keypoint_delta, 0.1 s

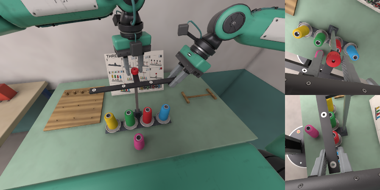R 112 239 288, -51 85 -8, -17 -1 99, 24. L -32 209 320, 0 100 1, 92 0 40, 40. Base. Camera 1319, 0 74 67, 100 0 0

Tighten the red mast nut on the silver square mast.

R500500500 L500499500484500522517501478 B500500500
